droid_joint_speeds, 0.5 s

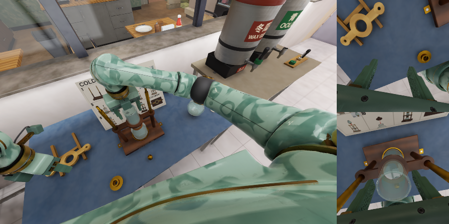R joints 72 1 -68 87 113 -138 116, 447 44 238, 3 0 -100, 22 -97 1, 74. L joints 98 79 -109 137 103 -93 60, 318 321 203, 0 1 -100, -46 -89 -1, 60. Torso joints 332. Base. Camera 136 -23 636, 53 -18 -83, -33 -95 0

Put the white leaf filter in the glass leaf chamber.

[0.02, 0.00, 0.02, 0.01, 0.06, -0.05, 0.05, 0.32, 0.00, 0.00, 0.00, 0.00, 0.00, 0.00, 0.00, 0.46, 0.001, 0.000, 0.000, 0.000]
